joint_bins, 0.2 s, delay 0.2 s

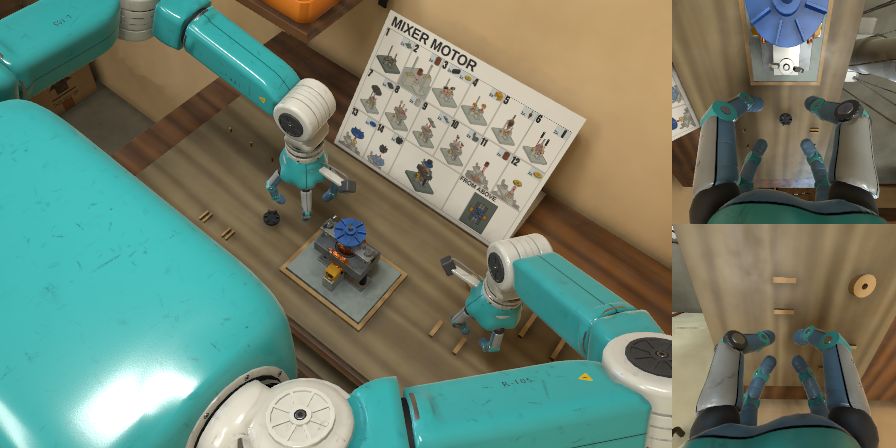R joints 79 62 -106 101 88 -55 98, 436 -313 121, 0 0 -100, 73 -68 0, 31, tips 0 -22 123, 22 0 123, 0 22 123, -22 0 123. L joints 82 28 -88 94 -96 73 -52, 415 47 166, 1 -1 -100, -70 -71 0, 63, tips 0 38 123, 38 0 123, 0 -38 123, -38 0 123. Torso joints 620. Base. Camera -55 -352 1034, 45 31 -84, 64 -77 6

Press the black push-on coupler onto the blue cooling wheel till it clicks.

128 128 128 128 128 128 128 63 128 128 128 128 128 128 128 128 128 128 128 128 114 136 120 126 116 116 120 128 128 128 128 128 128 128 128 128 128 128 128 128 128 128 128 128
